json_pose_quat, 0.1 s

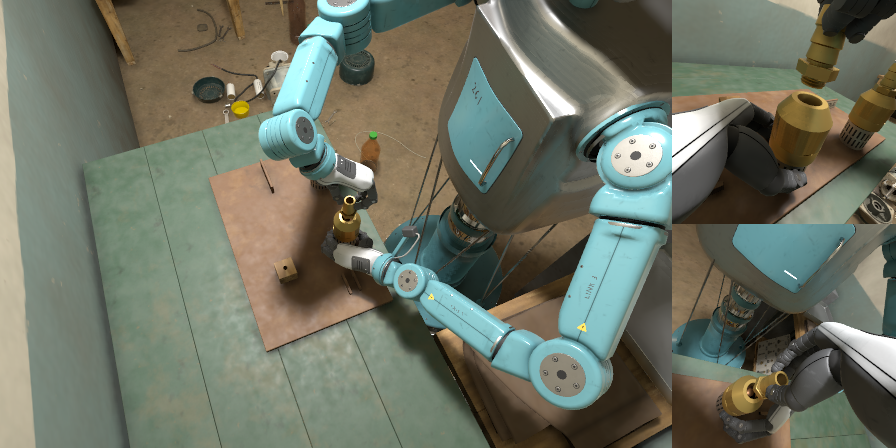R 411 56 975, 0 0 -100, -95 33 0, 16, tips 16 30 124, 24 61 125, 6 62 125. L 411 56 827, -10 -80 -59, -99 13 0, 42, tips 15 -18 124, 21 -74 125, 4 -75 125. Base. Camera 569 457 1664, -15 -45 -88, -96 26 3
{"right": {"position": [0.411, 0.056, 0.975], "rotation": [0.001, -0.580, 0.814, 0.001], "gripper": 0.016, "thumb": [0.016, 0.030, 0.124], "index": [0.024, 0.061, 0.125], "middle": [0.006, 0.062, 0.125]}, "left": {"position": [0.411, 0.056, 0.827], "rotation": [0.341, 0.587, -0.670, 0.302], "gripper": 0.042, "thumb": [0.015, -0.018, 0.124], "index": [0.021, -0.074, 0.125], "middle": [0.004, -0.075, 0.125]}, "base": [0.000, 0.000, 0.000]}

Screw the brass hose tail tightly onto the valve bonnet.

{"right": {"position": [0.410, 0.056, 0.971], "rotation": [0.001, -0.582, 0.814, 0.000], "gripper": 0.001, "thumb": [0.017, 0.049, 0.118], "index": [0.022, 0.051, 0.122], "middle": [0.006, 0.054, 0.121]}, "left": {"position": [0.411, 0.056, 0.829], "rotation": [0.346, 0.576, -0.679, 0.297], "gripper": 0.027, "thumb": [0.020, -0.056, 0.111], "index": [0.021, -0.050, 0.119], "middle": [0.004, -0.060, 0.121]}}
